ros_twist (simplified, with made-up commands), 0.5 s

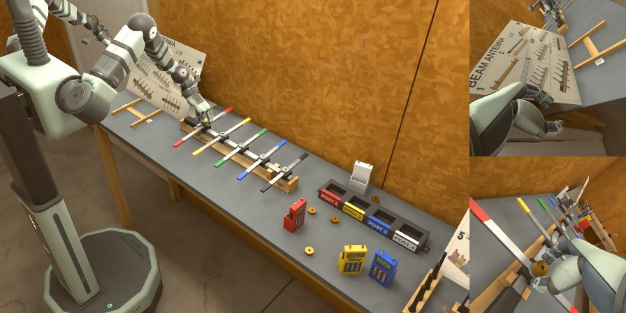R 496 -240 92, 0 1 -100, 4 -100 -1, 35, tips 13 15 105, 20 63 105, 5 63 105, -8 34 55. L 519 363 130, 0 0 -100, -50 86 0, 35, tips 13 -16 104, 20 -63 105, 6 -64 106, -8 -34 56. Base. Camera -375 -1242 1031, 55 53 -65, 68 -73 -2

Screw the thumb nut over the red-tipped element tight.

right_twist: {linear: {x: 0.005, y: 0.001, z: 0.002}, angular: {x: -0.02, y: -0.02, z: 2.00}}
right_gripper: {position: 0.036}
right_thumb: {thumb_x: 0.000, thumb_y: 0.000, thumb_z: 0.000}
right_index: {index_x: 0.000, index_y: 0.000, index_z: 0.000}
right_middle: {middle_x: 0.000, middle_y: 0.000, middle_z: 0.000}
right_ring: {ring_x: 0.000, ring_y: 0.000, ring_z: 0.000}
left_twist: {linear: {x: 0.000, y: 0.000, z: 0.000}, angular: {x: 0.00, y: 0.00, z: 0.00}}
left_gripper: {position: 0.035}
left_thumb: {thumb_x: 0.000, thumb_y: 0.000, thumb_z: 0.000}
left_index: {index_x: 0.000, index_y: 0.000, index_z: 0.000}
left_middle: {middle_x: 0.000, middle_y: 0.000, middle_z: 0.000}
left_ring: {ring_x: 0.000, ring_y: 0.000, ring_z: 0.000}
cmd_vel: {linear: {x: 0.000, y: 0.000}, angular: {z: 0.000}}
